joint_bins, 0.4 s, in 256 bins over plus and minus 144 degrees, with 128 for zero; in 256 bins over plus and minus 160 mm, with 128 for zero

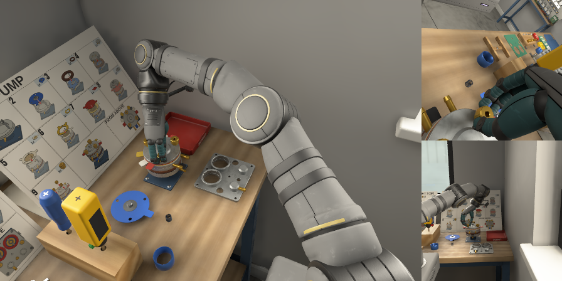R joints 50 68 49 42 -16 106 -127, 478 -205 107, 0 0 -100, -35 94 0, 11, tips 14 28 105, 21 51 104, 6 52 105. Torso joints 572. Base. Camera 143 204 638, 33 -64 -69, -90 -43 -3

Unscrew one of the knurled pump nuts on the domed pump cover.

133 124 129 136 132 119 137 39 128 113 133 129 135 130 129 135 130 128 128 128 128
